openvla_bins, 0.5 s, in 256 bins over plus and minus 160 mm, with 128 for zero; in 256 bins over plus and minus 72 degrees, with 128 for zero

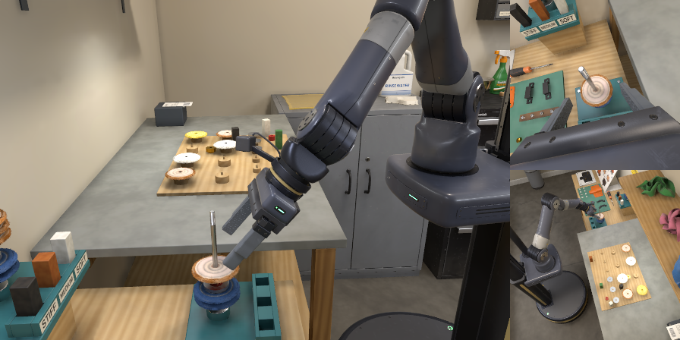R -37 115 642, -63 74 23, -8 -36 93, 92. Base. Camera 1302, -2 -93 -36

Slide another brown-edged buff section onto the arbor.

130 74 173 128 146 135 212 128 128 128
